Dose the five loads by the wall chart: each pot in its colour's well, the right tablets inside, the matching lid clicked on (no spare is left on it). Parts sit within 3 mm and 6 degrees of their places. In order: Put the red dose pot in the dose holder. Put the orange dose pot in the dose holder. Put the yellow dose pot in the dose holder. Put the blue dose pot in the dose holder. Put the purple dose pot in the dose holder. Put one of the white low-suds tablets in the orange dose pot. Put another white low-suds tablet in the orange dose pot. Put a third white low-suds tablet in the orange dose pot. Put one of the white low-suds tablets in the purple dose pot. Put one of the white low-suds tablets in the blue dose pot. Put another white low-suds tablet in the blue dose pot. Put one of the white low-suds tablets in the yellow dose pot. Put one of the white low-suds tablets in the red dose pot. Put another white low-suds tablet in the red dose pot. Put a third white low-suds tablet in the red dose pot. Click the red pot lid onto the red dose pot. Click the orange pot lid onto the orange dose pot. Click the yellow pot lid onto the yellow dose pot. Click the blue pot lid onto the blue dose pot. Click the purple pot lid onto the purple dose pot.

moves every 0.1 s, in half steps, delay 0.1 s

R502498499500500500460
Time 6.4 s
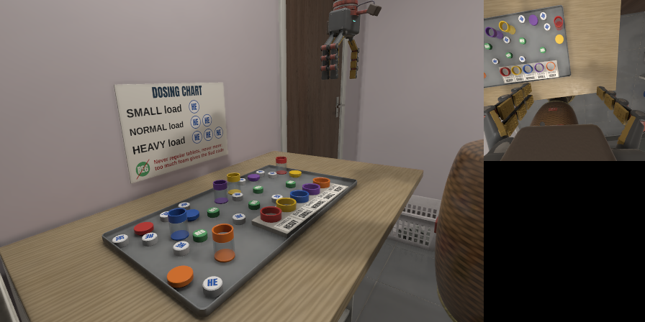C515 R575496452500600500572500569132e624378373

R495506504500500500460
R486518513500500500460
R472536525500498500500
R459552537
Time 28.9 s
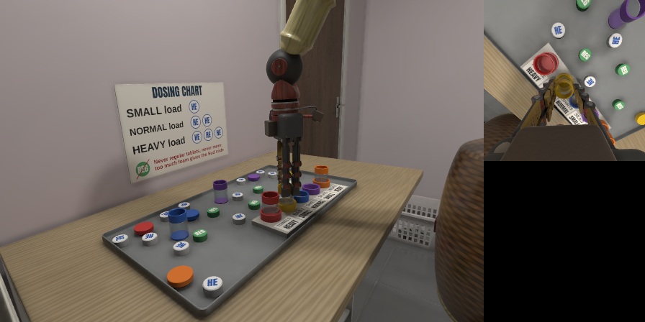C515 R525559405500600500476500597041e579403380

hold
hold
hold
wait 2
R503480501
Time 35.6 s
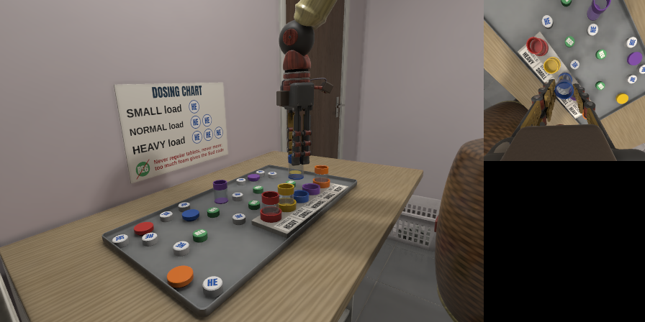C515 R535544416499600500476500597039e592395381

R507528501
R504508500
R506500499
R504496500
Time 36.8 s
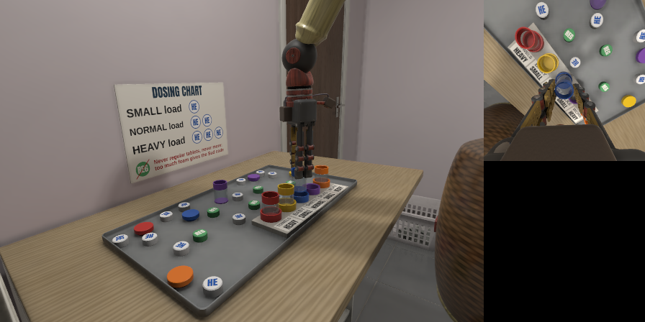C515 R536552417500600500476500597039e588398384

hold
R506502498
R507510497
R507516497
R504518498
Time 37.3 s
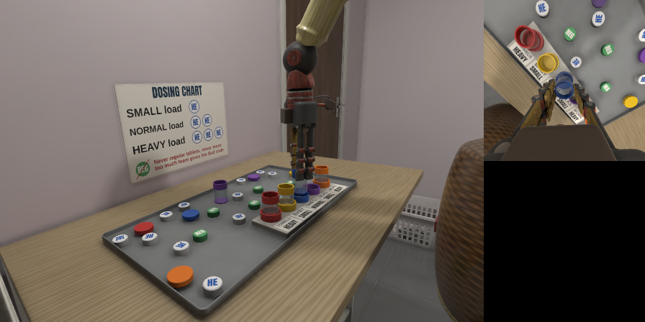C515 R536554417500600500476500597039e588399384

R502518499
R504520498500500500514
R504514500
R503506501
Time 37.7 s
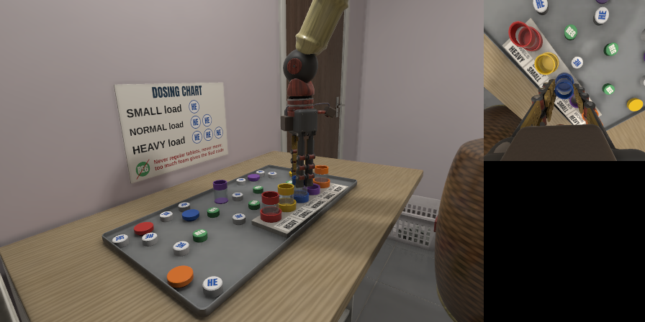C515 R536558417500600500476500597039e586401386

hold
hold
hold
hold
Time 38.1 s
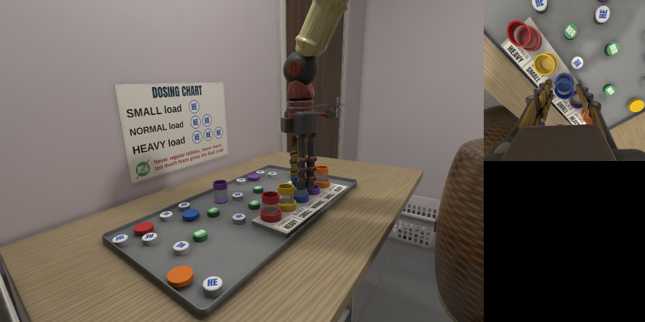C515 R536559417500600500476500597054e585402386

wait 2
R504480498
R500462500
R478452505
R454456509
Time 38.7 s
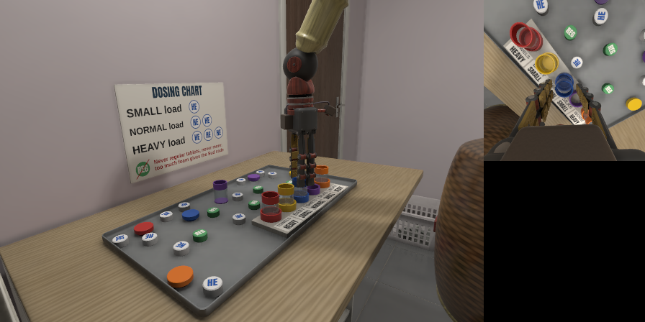C515 R536555417500600500476500597054e587400385

R426468515
R408480520
R403488522
R403492522
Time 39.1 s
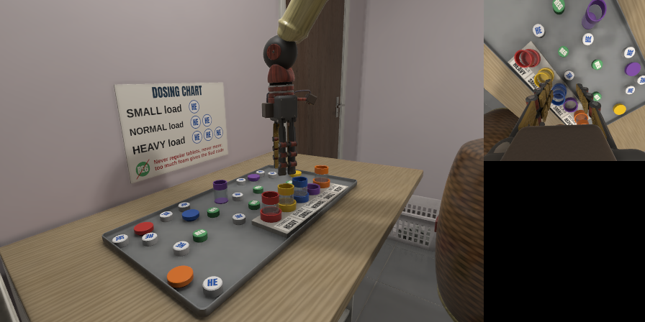C515 R522549420500600500476500597054e582401385

R404496520
R404500520
R404504520
R408508520
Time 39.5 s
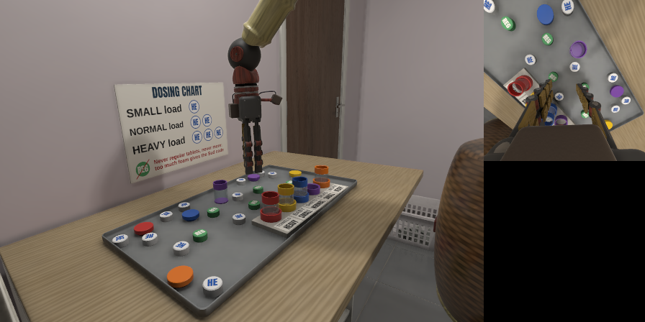C515 R501548424501600500476500597054e570409388

R422510516
R440512513
R465512509
R483510505
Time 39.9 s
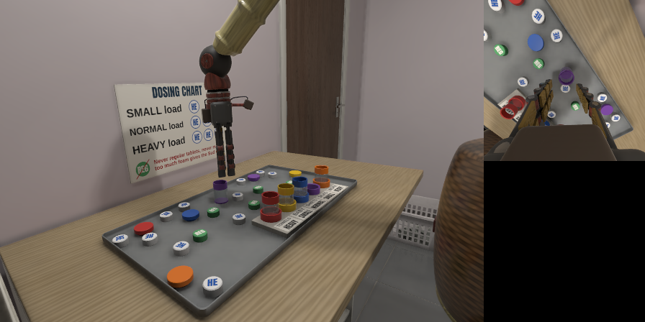C515 R484551428501600500476500597054e560419390

R494504502
hold
hold
hold
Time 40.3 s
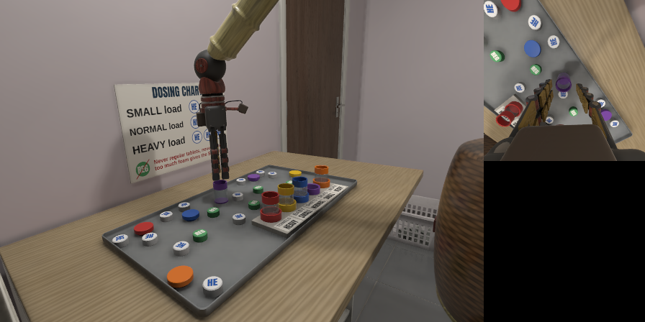C515 R481553429500600500476500597054e558422391

hold
hold
R504496500
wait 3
R506512498
R505530496
R505538496
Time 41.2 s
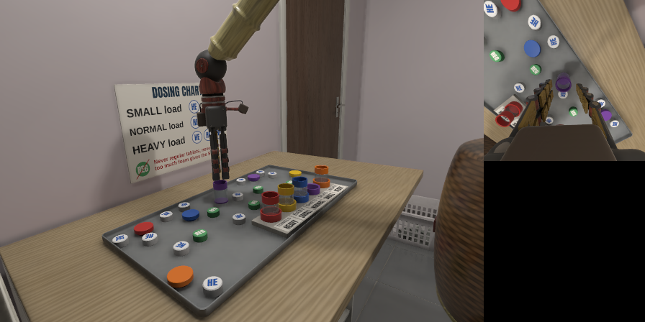C515 R481554429500600500476500597054e558422391

R502530499500500500482
R504518498
R504508498
hold
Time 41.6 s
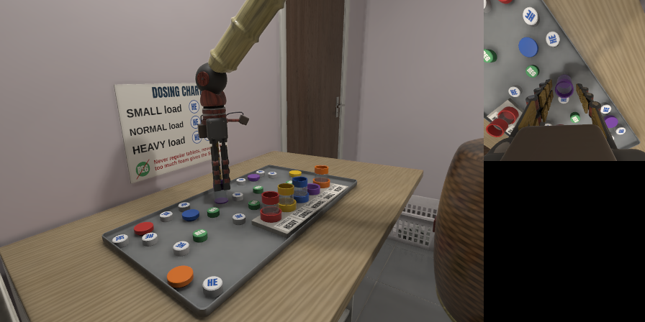C515 R482562428501600500476500597053e556426392

hold
hold
R503498501
hold
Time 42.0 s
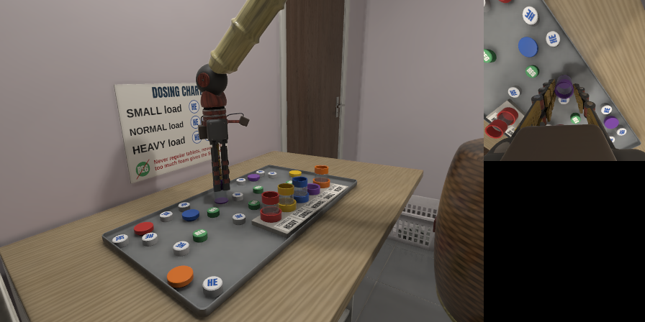C515 R482562428500600500476500597040e556426392

R503498501500500500494
hold
R504498500501500502500
hold
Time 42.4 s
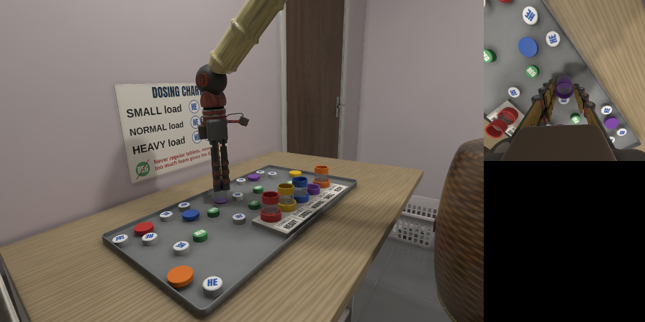C515 R481562428500600500476500597039e556427392

hold
R504480500
R506458499
R518430501
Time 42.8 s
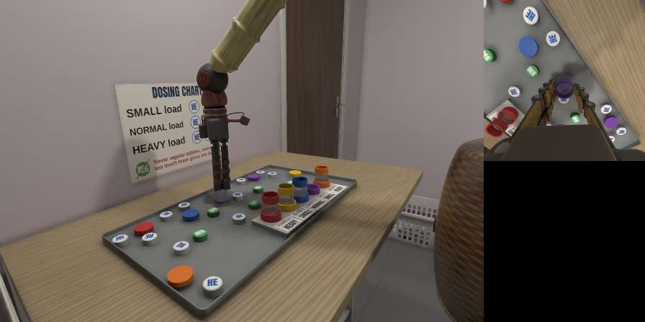C515 R482560428500600500476500597039e556426392

R537418499
R557416502
R574426501
R588440501
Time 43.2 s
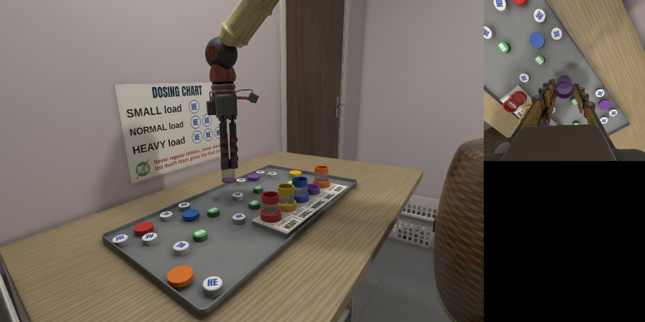C515 R490545428499600501476499597039e565414389

R595450503
R599464503
R604474503
R606484504
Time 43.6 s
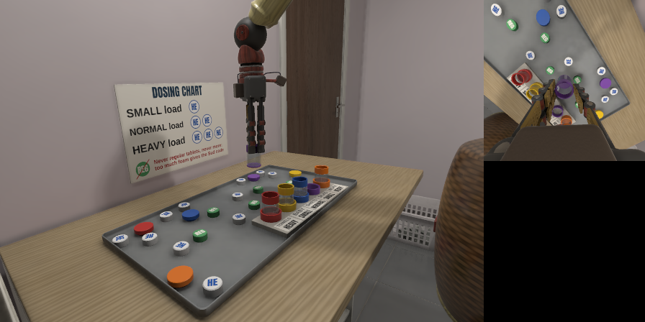C515 R509536429499600500476499597039e579402387

R606492504
R606506503
R604518503
R597534502
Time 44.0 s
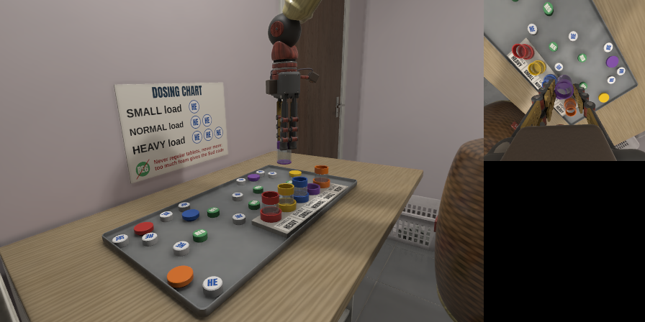C515 R531536429499600500476500597039e592394385

R584546503
R562554502
R538554501
R519542498
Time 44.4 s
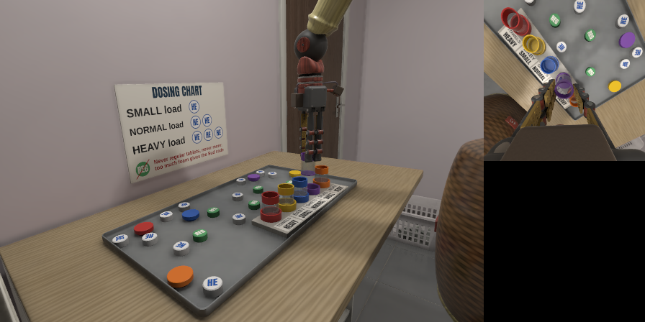C515 R546546430499600500476500597039e597395387

R510526498
hold
R504498500
hold
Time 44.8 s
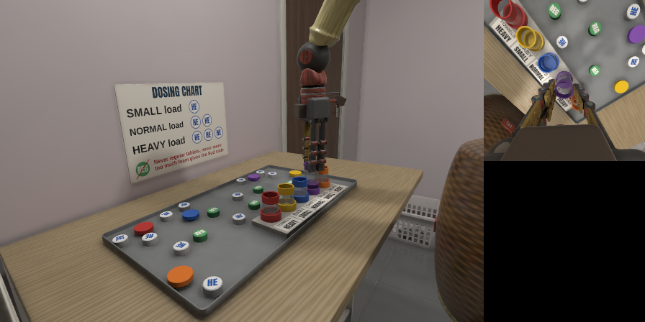C515 R547551429500600500476500597039e595398389

hold
hold
hold
R500498500
hold
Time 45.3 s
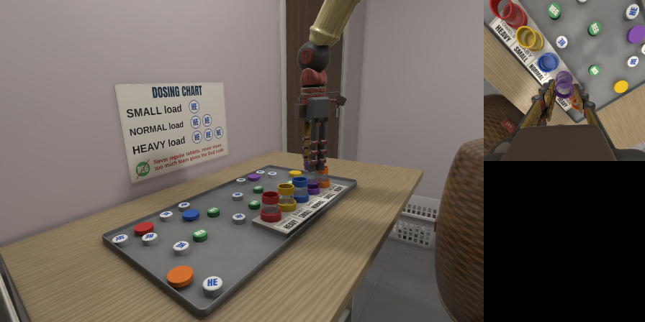C515 R547551430500600500476500597039e595398389

hold
hold
R504502498
R506510498
R504516498
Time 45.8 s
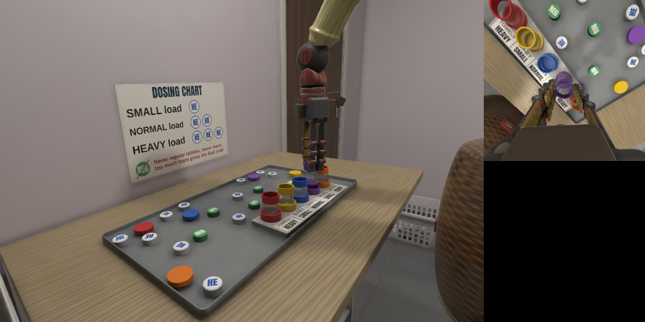C515 R547552429500600500476500597039e594398389

R504518498
R504520498
R504522498500500500514
R502514499
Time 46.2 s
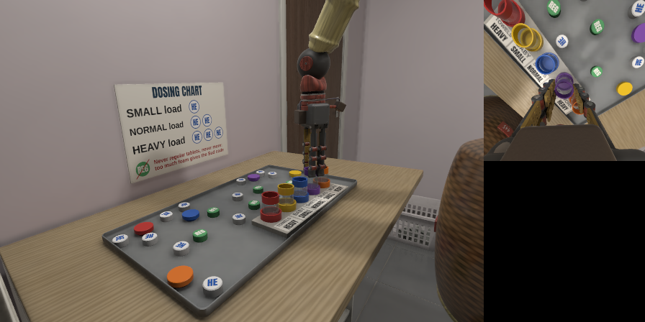C515 R547556429500600500476500597039e592400391

R502506499
hold
R504498500
hold
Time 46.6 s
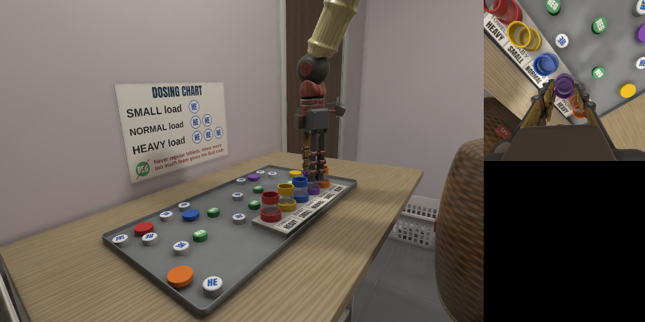C515 R547559429500600500476500597043e591402392

hold
hold
hold
R504478498
R497460499500502500490
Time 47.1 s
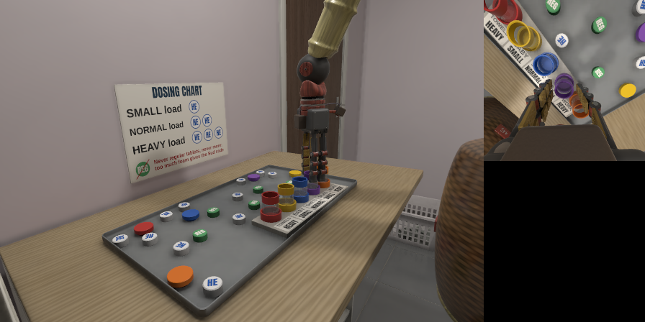C515 R547559429500600500476500597054e591402392

R472454495500508500500
R443462490500514500500
R416476488500520500500
R401488488500524500500
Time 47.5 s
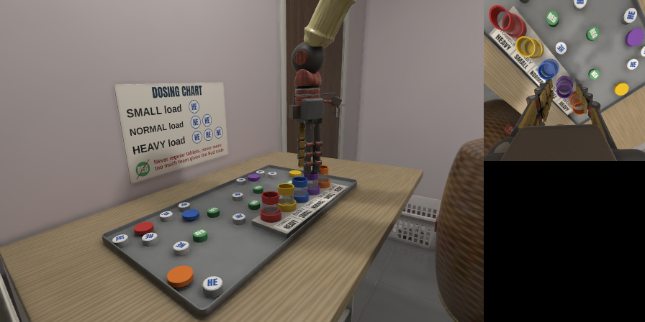C515 R542551428500600500481500598049e591399389

R398498485498526501500
R398500485499526503500
R400504484501526502500
R400506484501526502500
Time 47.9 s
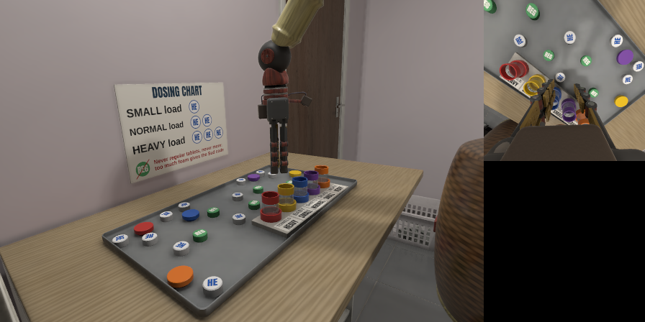C515 R520550426501600500499500600044e580404388

R402508484499526503500
R400510486499526503500
R400512486501526502500
R400514484501526502500
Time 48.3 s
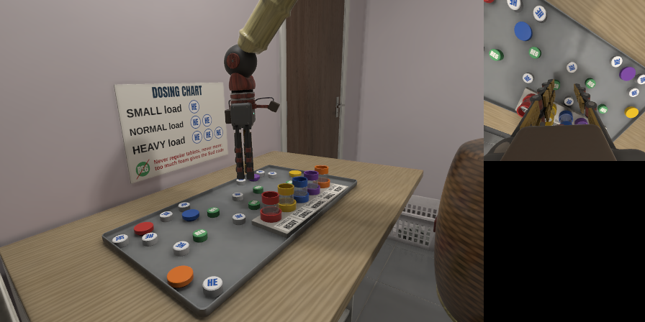C515 R499553422501600500518500598044e568412388

R402514484499526503500
R402516484499524503500
R403520487501524502500
R408522488501524502500
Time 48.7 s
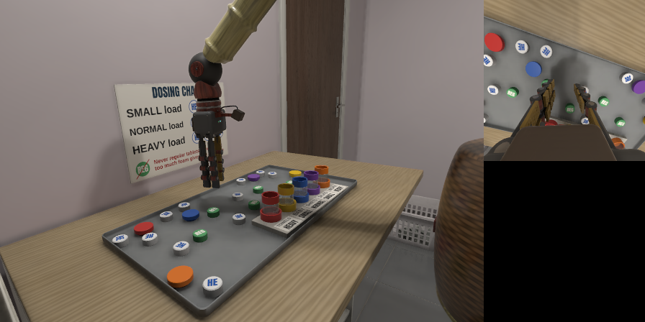C515 R477556419501600500536500593044e555424387

R421522488502520504500
R437522490500516504500
R463518494499510503500
R481512497501506502500
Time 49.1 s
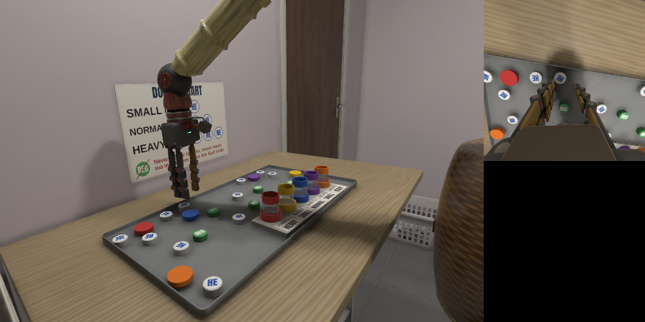C515 R459562417501600500550499587044e545438386

hold
R502498499
hold
hold
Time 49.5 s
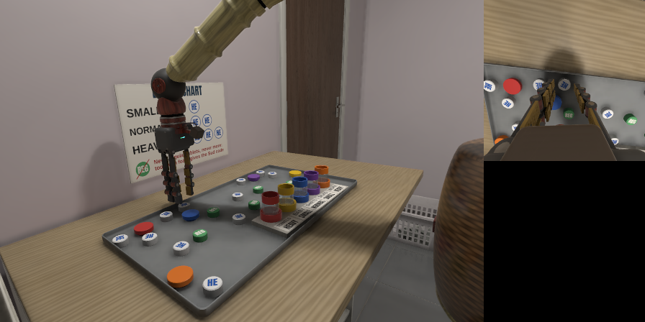C515 R457564417501600501552499585044e543441386

hold
hold
R502510499
R504522498
R506528498
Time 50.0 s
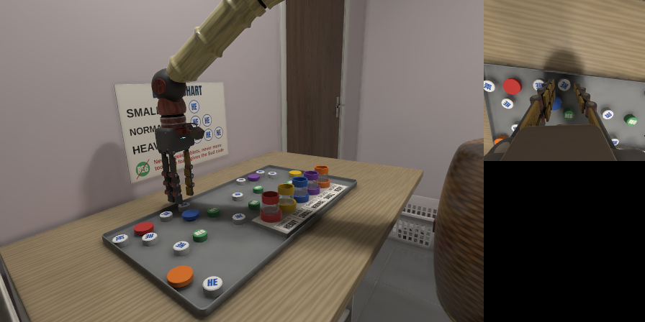C515 R456565417500600501552499585044e543442386

R504522498501500502483
R504516498
R504506500
hold
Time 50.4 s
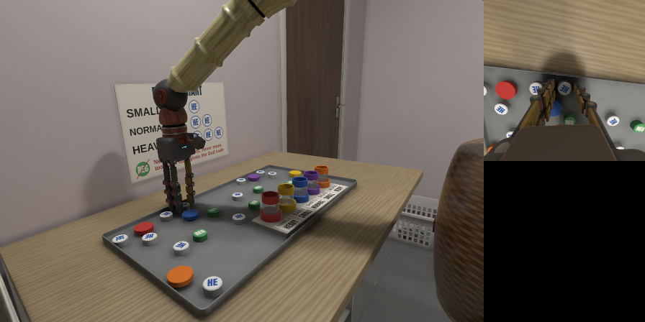C515 R457571416500600501552499585043e542445386

R503496501
hold
hold
hold
R504496498498500501495
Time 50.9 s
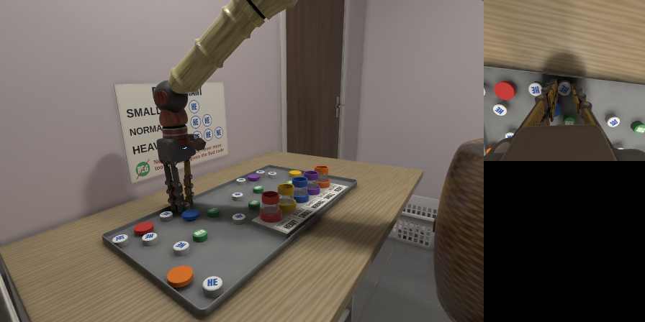C515 R457571417500600501552499585030e541445386

hold
hold
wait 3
R506496498
hold
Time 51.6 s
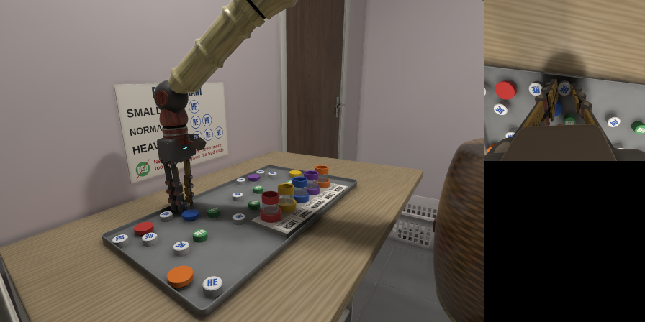C515 R457571416500600500552500585030e542445386

hold
hold
hold
R505478502
R512458503
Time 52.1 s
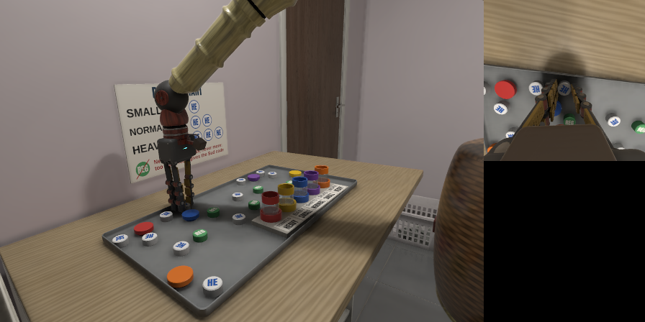C515 R457571416500600500552500585030e542445386

R537442510
R565438515
R586444522
R595452524
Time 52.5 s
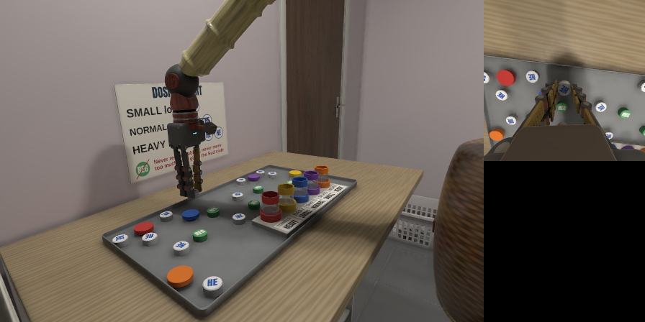C515 R466560418499600500552500586030e548434387

R600464525
R601468526
R604472525
R605474527501500497500
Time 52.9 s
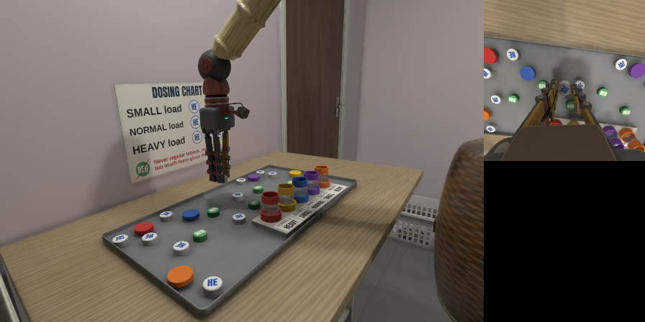C515 R486553424499600500552501585030e560420388

R605478527
R605480527
R605482527
R605484527
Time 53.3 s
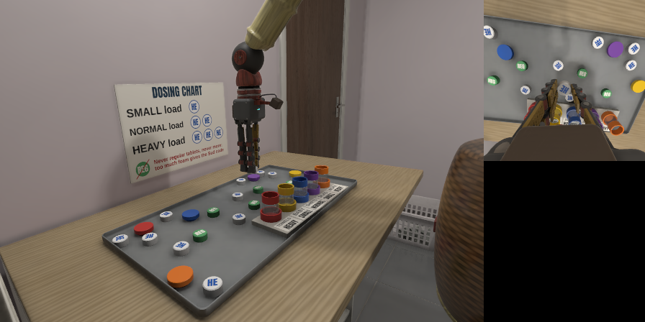C515 R508550429499600500552500586030e573409390

R605486527
R605488527
R607490526
R605492527
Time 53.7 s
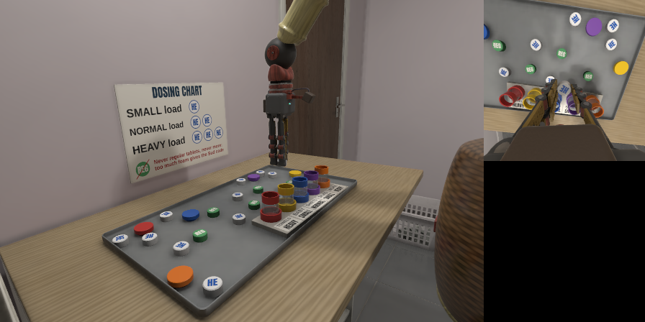C515 R529548434499600500552500586030e585402391

R604496525
R600500525
R588502523
R571506519
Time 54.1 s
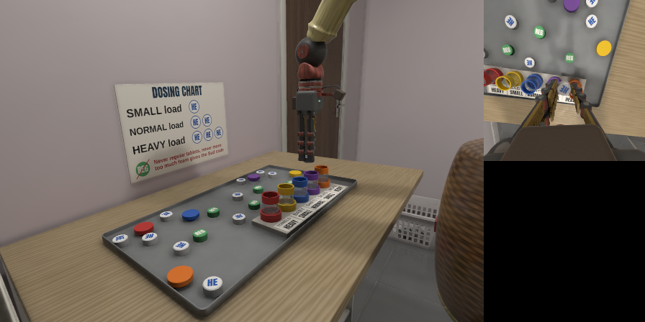C515 R550547439499600500552500585030e597397392

R549508512
R527510506
R512506502
hold
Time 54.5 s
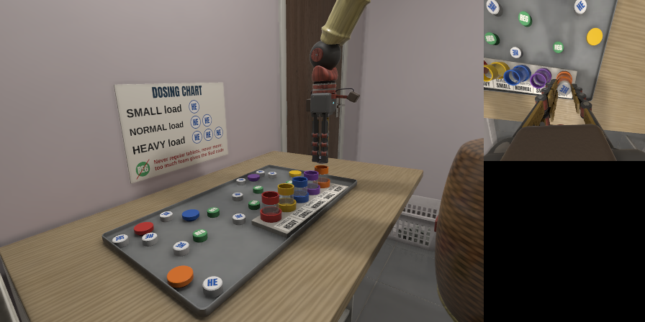C515 R559550442500600500552500586030e601397394

hold
hold
R501504497
R499512498
